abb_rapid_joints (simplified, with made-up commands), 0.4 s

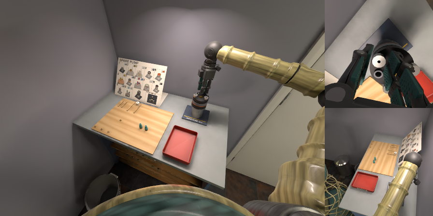R joints 104 66 83 104 -83 -95 136, 706 -415 1079, 0 0 -100, -99 14 0, 32. Torso joints 666. Base. Head -13 43. Camera 131 -20 1520, 71 -16 -68, -23 -97 0
MoveAbsJ [104.2,65.9,82.9,104.3,-83.0,-94.6,136.3], v10, fine, tool0;
g_MoveTo 32.0;
Set_torso [666.3];
Set_base [0.0,0.0,0.0];
Set_head [-13.0,42.9];

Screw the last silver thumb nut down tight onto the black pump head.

MoveAbsJ [103.3,65.9,84.2,104.1,-83.0,-95.3,89.2], v20, fine, tool0;
Set_torso [664.6];
